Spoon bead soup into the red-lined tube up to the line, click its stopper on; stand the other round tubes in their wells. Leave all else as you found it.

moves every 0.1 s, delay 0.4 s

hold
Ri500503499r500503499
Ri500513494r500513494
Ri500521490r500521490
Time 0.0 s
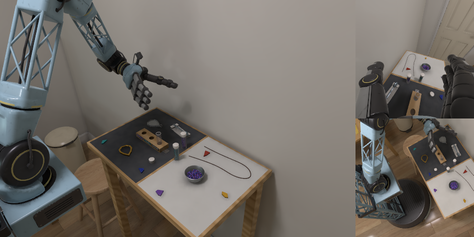C534 R476625491578532446446490416152t500408676i530590678m500590678r470590678e413515454

Ri500528482r500528482
Ri500521485r500521485
Ri500512490r500512490
hold
Ri500508494r500508494
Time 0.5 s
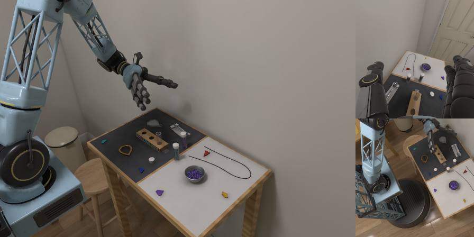C534 R476625491578532446446490416152t500408676i530606671m500590678r470606671e413515454

Ri500507494r500507494
Ri500505496r500505496 B495500500
Ri500503497r500503497 B482500500
B465500500
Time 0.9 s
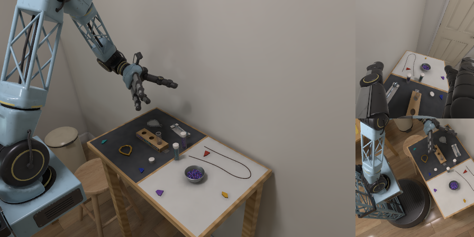C534 R476625491578532446446490416152t500407676i530618663m500590678r470618663e413515454

Ri500502498r500502498 B454500500
B452500500
Ri500504496r500504496 B460500500
B474500500
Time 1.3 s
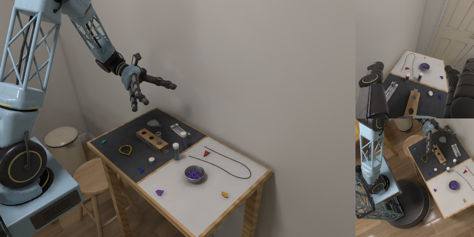C534 R473625489578532446446490416152t500407676i530623659m500590678r470623659e412515452

hold
hold
Ri500503497r500503497
hold
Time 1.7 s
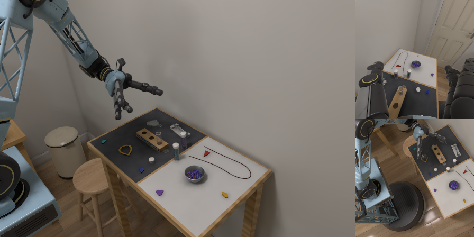C534 R460625476578532446446490416152t500407676i530622659m500590678r470622659e399515440

Ri500503497r500503497
hold
hold
hold
